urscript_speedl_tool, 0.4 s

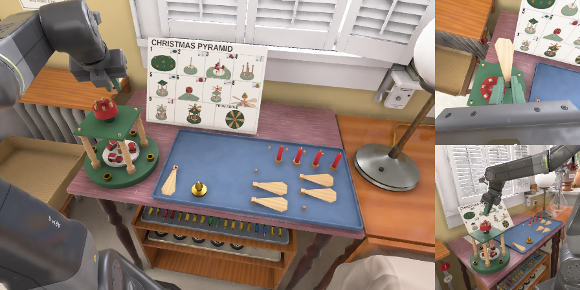R -266 369 587, -6 86 51, 98 -3 17, 12. Base. Camera 643, 1 70 71, 100 -1 0

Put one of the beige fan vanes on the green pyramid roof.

speedl(in_tool([0.008, -0.084, 0.039, 0.20, 0.00, -0.33]), a=5)
rq_move(234)
set_base([0.000, 0.000, 0.000])
